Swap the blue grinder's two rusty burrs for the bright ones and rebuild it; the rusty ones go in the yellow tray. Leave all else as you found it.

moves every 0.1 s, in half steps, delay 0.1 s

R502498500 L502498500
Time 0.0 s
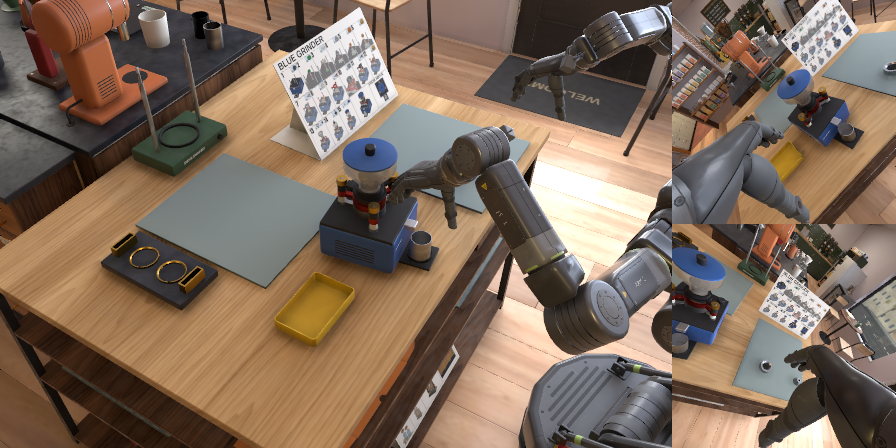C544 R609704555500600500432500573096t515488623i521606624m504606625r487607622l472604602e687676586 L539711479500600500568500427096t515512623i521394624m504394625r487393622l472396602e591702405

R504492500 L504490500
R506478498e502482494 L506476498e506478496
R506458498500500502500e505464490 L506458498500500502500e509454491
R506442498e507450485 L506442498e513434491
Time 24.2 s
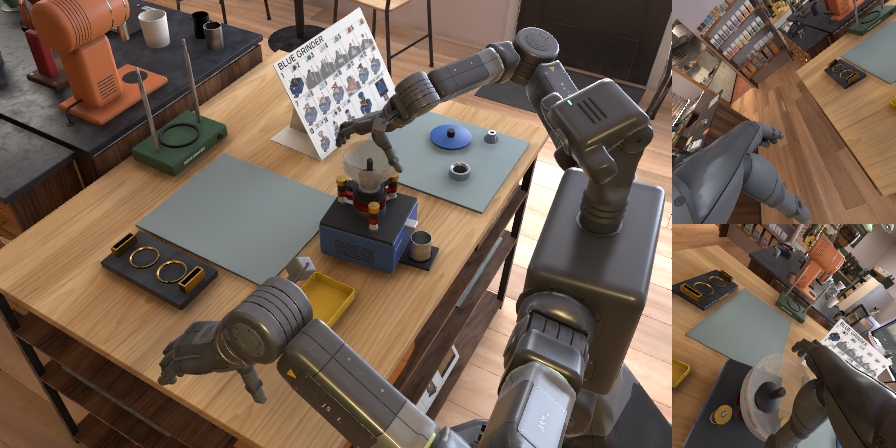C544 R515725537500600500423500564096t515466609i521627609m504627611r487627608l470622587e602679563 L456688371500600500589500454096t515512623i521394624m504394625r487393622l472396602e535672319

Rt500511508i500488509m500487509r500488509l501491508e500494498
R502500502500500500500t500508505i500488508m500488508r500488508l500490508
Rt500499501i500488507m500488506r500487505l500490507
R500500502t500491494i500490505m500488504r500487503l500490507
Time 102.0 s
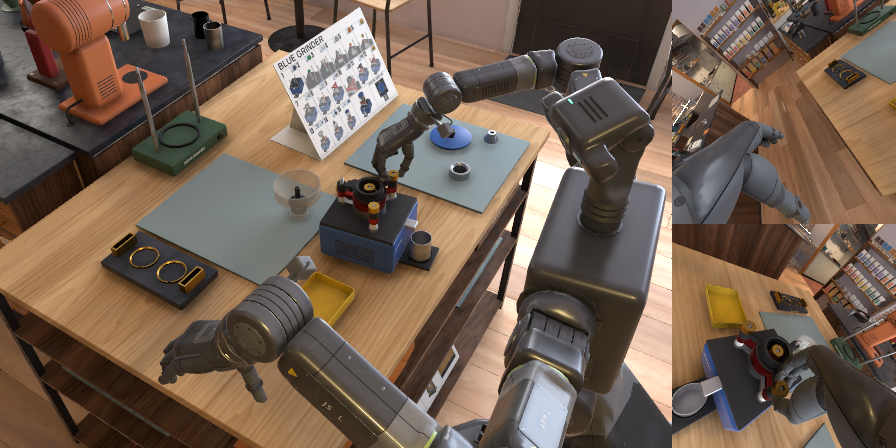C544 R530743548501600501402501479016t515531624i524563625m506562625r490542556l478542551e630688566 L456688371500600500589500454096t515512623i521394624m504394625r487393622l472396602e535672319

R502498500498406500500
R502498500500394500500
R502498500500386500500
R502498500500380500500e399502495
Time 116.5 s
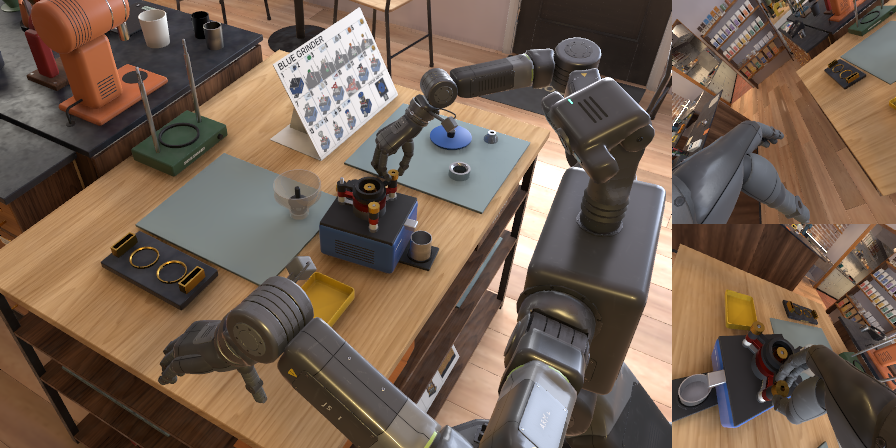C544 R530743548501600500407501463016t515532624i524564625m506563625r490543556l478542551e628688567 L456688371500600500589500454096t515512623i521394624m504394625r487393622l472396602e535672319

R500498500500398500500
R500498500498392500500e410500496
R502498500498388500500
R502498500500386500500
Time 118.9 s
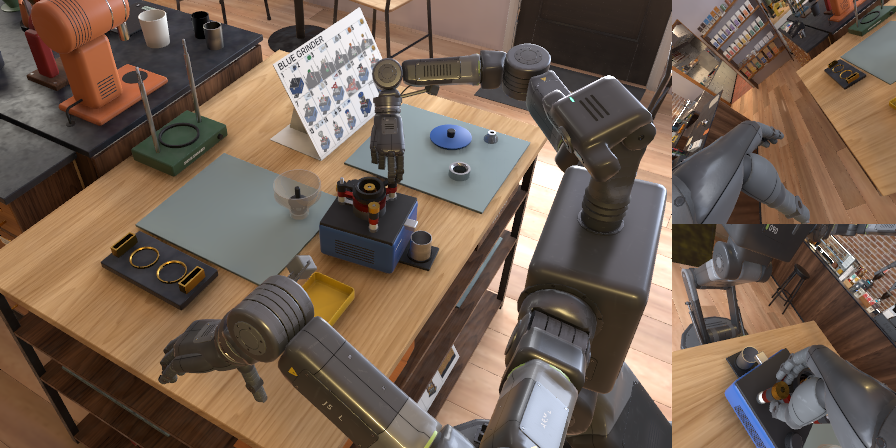C544 R530742548501600500495500400030t515524624i524569625m506569625r490541560l478540555e602689565 L457688371500600500589500454096t515512623i521394624m504394625r487393622l472396602e535672319

R498500500500500502500l501499504
hold
Rr500501502
Rt500506500i500494500m500495500r500501502
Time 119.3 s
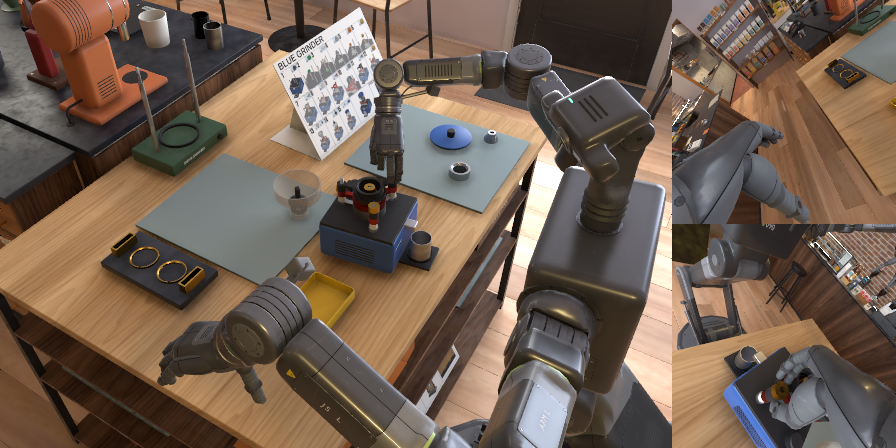C544 R530743547500600500494500400031t515523624i524569625m506569625r490540565l479539559e603690565 L456688371500600500589500454096t515512623i521394624m504394625r487393622l472396602e535672319

R500500502t500512500i500489500m500490500
R498500502t500504500i500498500m500499500
Rt501509498i499496499m500497499r500500498l500500499
Rt501516495i498493497m499494497r500500497l501500497
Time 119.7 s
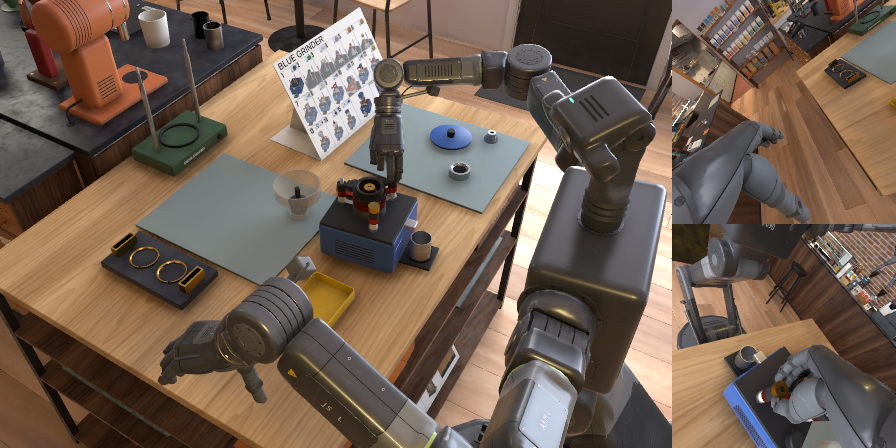C544 R530743548500600500494500400019t515530625i524564626m506565625r490540566l479539559e603690565 L456688371500600500589500454096t515512623i521394624m504394625r487393622l472396602e535672319

Rt501512496i499493498m500494498r500500497
R500498500500490500500t500509497i499494498m500496499r500500497l501501497
R500498500500476500500t501511497r500500497
R500498500500466500500i499494498m500496498r500500497l500500498
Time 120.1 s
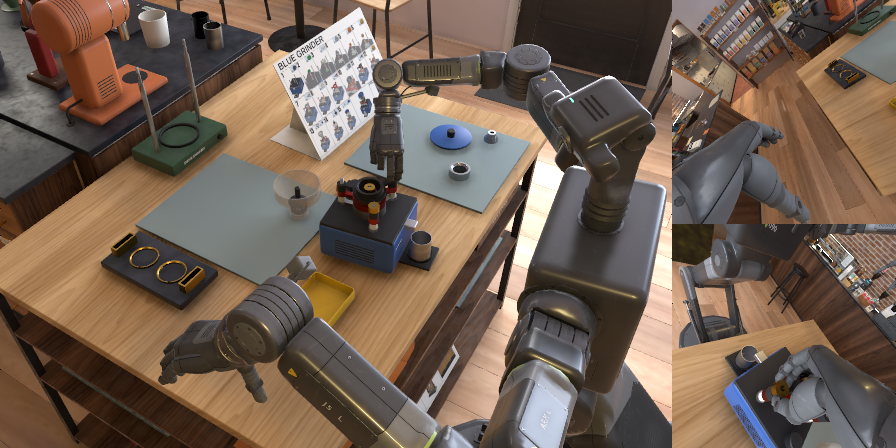C544 R530743548500600500498500400017t515531624i524563625m506563625r490540562l479540556e602690565 L456688371500600500589500454096t515512623i521394624m504394625r487393622l472396602e535672319

R500498500500462500500t500513496i499492498m500494498r500500497l500500498
R502496500500460500500t500514496l500500498e463494488 Le500500502
R502494500500460500500t500515495i498491497r500501497l500501498
R502492500500466500500t501517494i498490497m500492497l500501498
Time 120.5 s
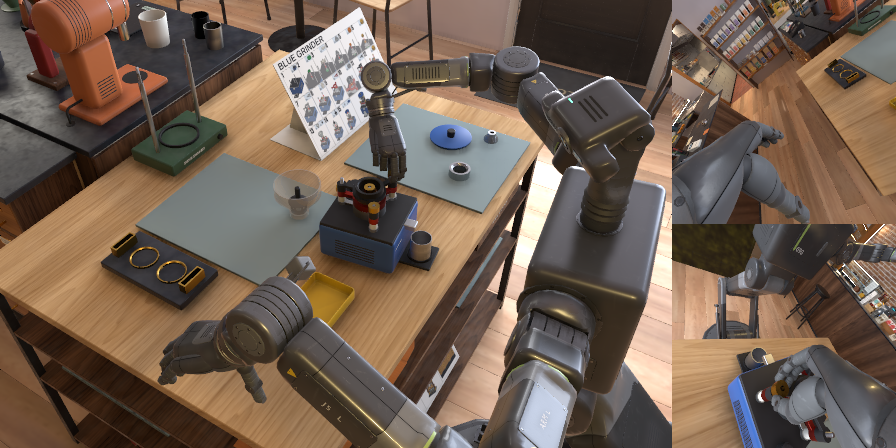C544 R530743548500600500524500403016t515532624i524563625m506563625r490540559l479540553e596690563 L456688371500600500589500454096t515512623i521394624m504394625r487393622l472396602e535672319

R500488500500478500500
R502490500t502518494r499501499l500501499
hold
Rr500502499
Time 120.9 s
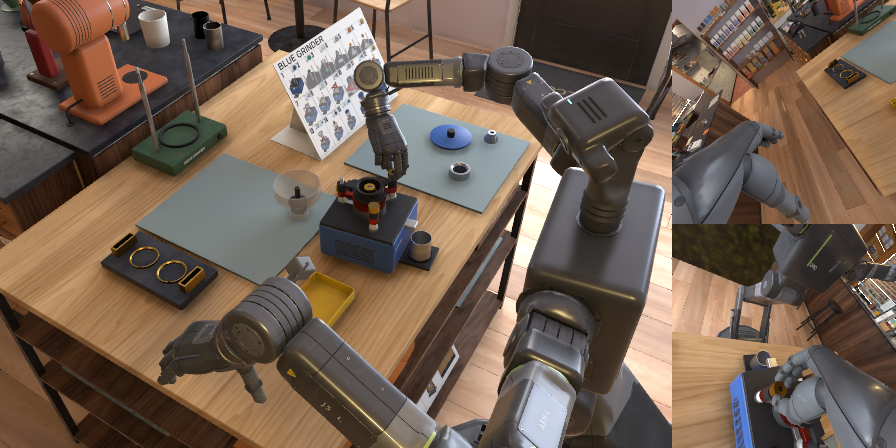C544 R530741548500600500537500407015t515532624i524563625m506562625r490541557l478541551e592689562 L456688371500600500589500454096t515512623i521394624m504394625r487393622l472396602e535672319

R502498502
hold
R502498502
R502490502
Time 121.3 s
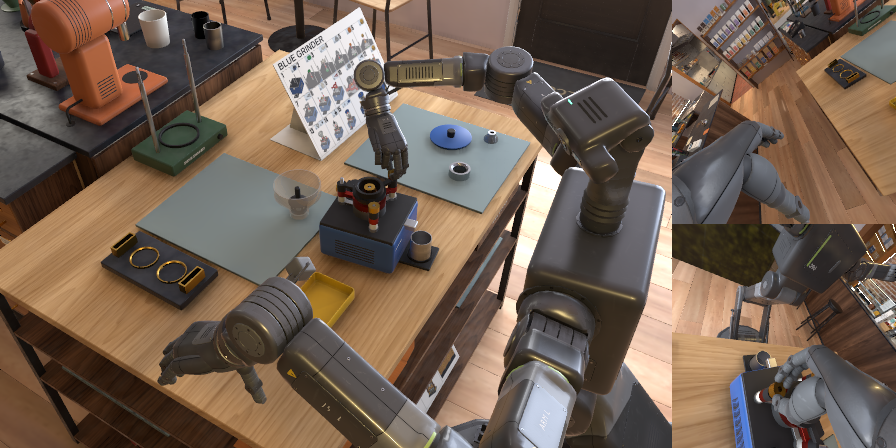C544 R530741548500600500537500407015t515532624i524563625m506562625r490543556l478542551e592689562 L456688371500600500589500454096t515512623i521394624m504394625r487393622l472396602e535672319

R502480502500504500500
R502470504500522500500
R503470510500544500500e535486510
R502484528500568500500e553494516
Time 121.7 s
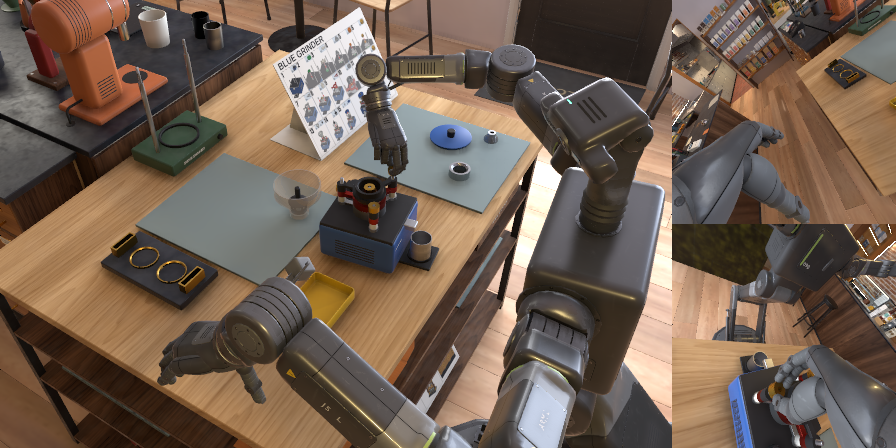C544 R529737548500600500528500404014t514533624i524563625m507562625r490543556l478542551e593688562 L456688371500600500589500454096t515512623i521394624m504394625r487393622l472396602e535672319

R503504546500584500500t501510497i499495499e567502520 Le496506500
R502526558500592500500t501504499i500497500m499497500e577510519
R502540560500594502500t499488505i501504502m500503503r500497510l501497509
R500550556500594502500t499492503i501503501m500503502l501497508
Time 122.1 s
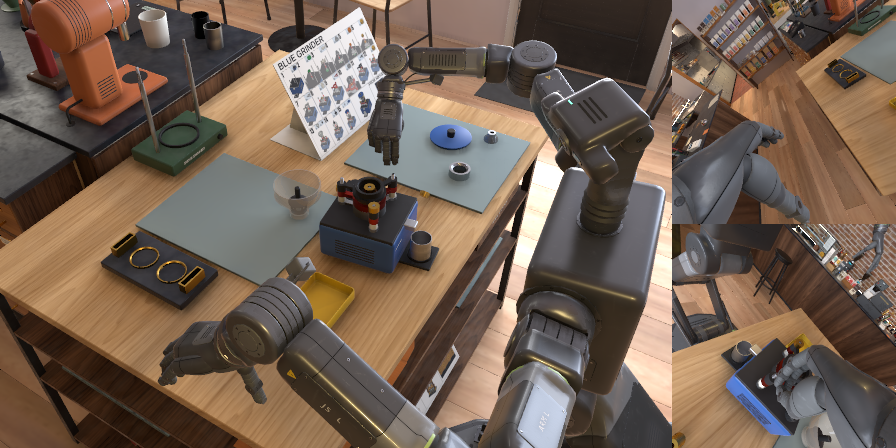C544 R529740558501600500464500407000t516544621i523556624m506555623r491541558l479540553e609689566 L456688371500600500589500454096t515512623i521394624m504394625r487393622l472396602e535673319

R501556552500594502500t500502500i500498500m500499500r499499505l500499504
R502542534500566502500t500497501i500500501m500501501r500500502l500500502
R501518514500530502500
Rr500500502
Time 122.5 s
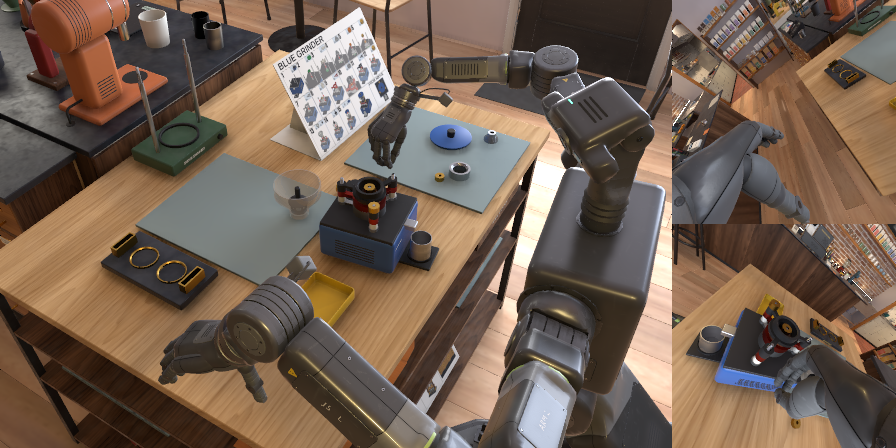C544 R530748565500600500427500432004t515538624i524558626m506558625r490540565l479539559e619692568 L457688372500600500589500454096t515512623i521394624m504394625r487393622l472396602e535672319

hold
R500496498500504500500t500496500i500503499m500503500
R497490490500522500500t500490500i500509499m500509500
R497484480500542500500t500487500i500513500m500512500
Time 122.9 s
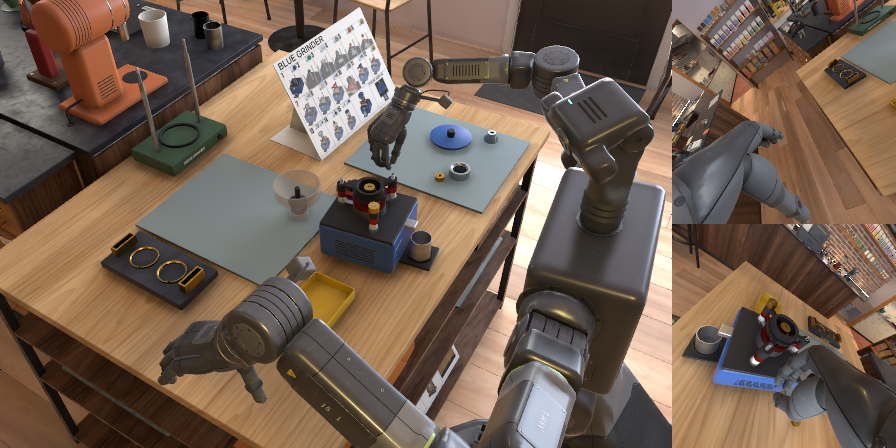C544 R529748565500600500425500434010t515534624i523559625m506560625r490540566l479539560e619692568 L456688371500600500589500454096t515512623i521394624m504394625r487393622l472396602e535672319

R494478470500560500500
R492474466500572500500m500505500
R491472462500576500500e530472494
R491474462500576502500
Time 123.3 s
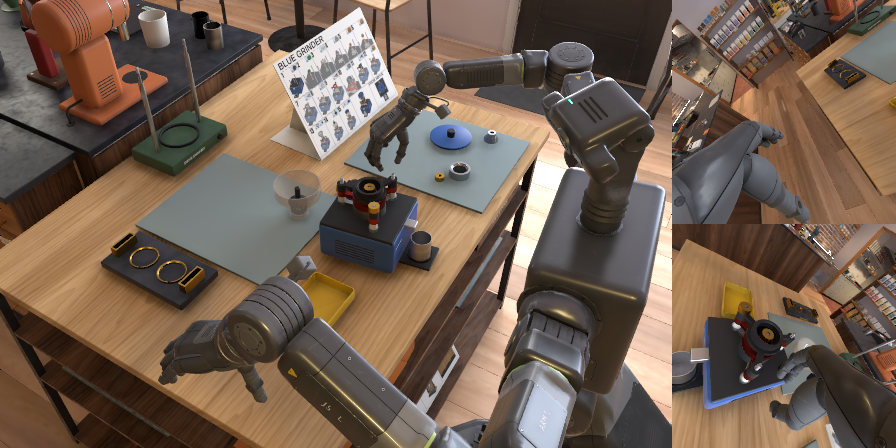C544 R528743558501600500403501476033t515523624i523571625m506571625r490540566l479539560e627689567 L457688371500600500589500454096t515512623i521394624m504394625r487393622l472396602e535672319

R489478461500576502500
R489482463500574500500e482488499
R489482461500576500500e462494501
R487484461500582500500e444488500
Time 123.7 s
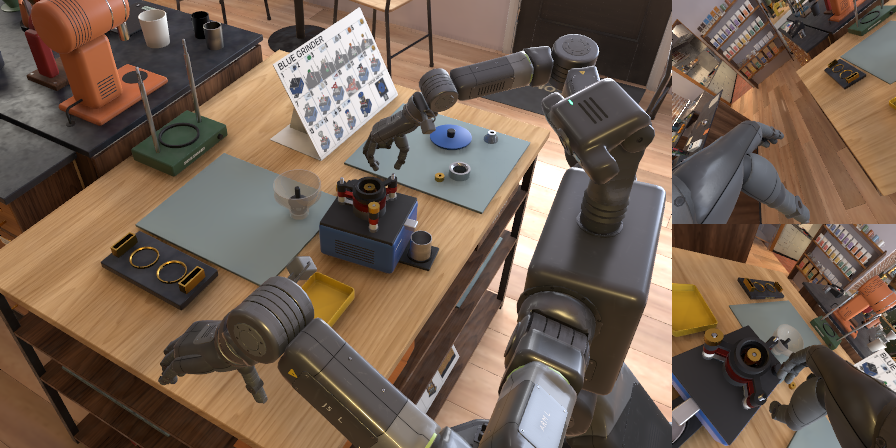C544 R526740551500600500402500520034t515522624i523571625m506571625r490540566l479539560e627685566 L457688371500600500589500454096t515512623i521394624m504394625r487393622l472396602e535672319

R487484457500588500500e419466491
R485486453500590500500e399456483
R487488451500590500500e386452472
R487490451500592500500e377454460
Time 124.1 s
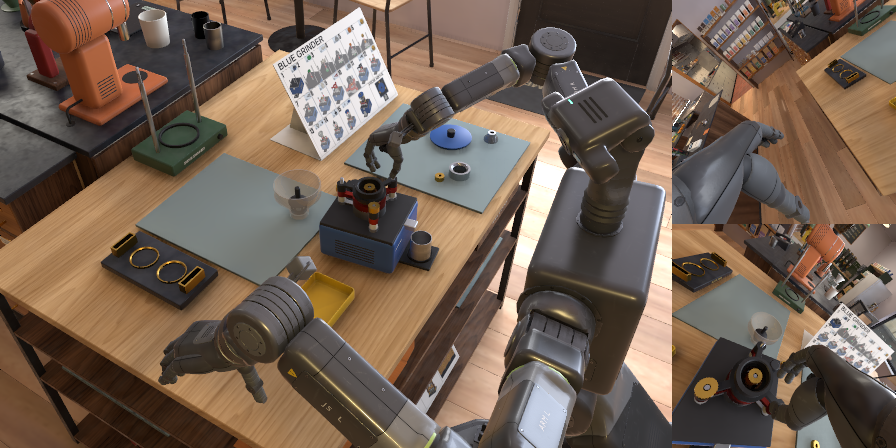C544 R523737541500600500435500576034t515522624i523571625m506571625r490540566l479539560e607678564 L456688371500600500589500454096t515512623i521394624m504394625r487393622l472396602e535672319

R487492451500590500500e378452448
R487496449500590498500e380460440
R489498449500590498500e387466431
R489500449498590498500e399462423
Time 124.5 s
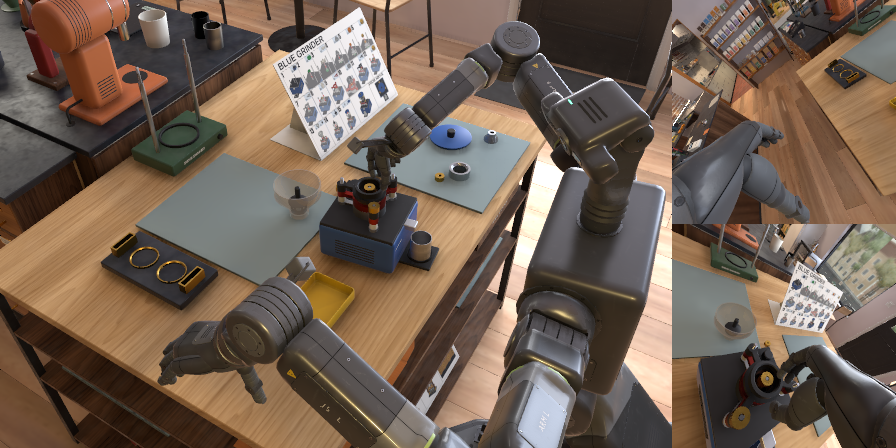C544 R521736532499600500482500598034t515522624i523571625m506571625r490540566l479539560e590672556 L456688371500600500589500454096t515512623i521394624m504394625r487393622l472396602e535672319

R489500451498588498500e412454414
R489496457500580500500e431458420
R494498464500566500500e447472433
R494498474500548500500e465480450
